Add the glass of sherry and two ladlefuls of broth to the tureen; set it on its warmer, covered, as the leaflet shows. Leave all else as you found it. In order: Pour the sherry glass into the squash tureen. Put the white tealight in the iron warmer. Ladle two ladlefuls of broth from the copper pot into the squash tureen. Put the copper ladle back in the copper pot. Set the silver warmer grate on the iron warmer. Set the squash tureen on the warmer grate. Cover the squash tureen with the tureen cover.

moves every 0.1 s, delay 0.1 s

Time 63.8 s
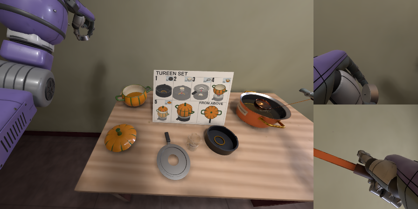C543 R668559337568500574436451559000t565596579i523542557m505544552r488543553e623541225 L418523385449583523461501408020t516478624i515431625m506455563r490457555e421534302 E505543

hold
hold
hold
Lt500488498
hold
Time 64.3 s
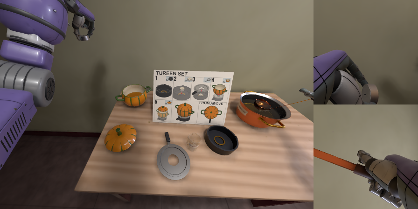C543 R668559337568500574436451559000t565596579i523542557m505544552r488543553e623541225 L418523385449583523461501408020t516478624i515431625m506455563r490457555e421534302 E505543

hold
hold
hold
hold
hold
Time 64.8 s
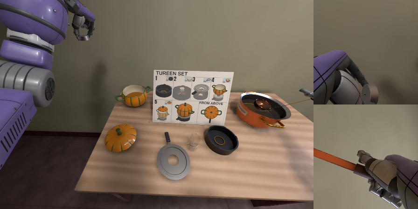C543 R668559337568500574436451559000t565596579i523542557m505544552r488543553e623541225 L418523385449583523461501408020t515478624i515431625m506455563r490457555e421534302 E505543

hold
hold
hold
hold
hold
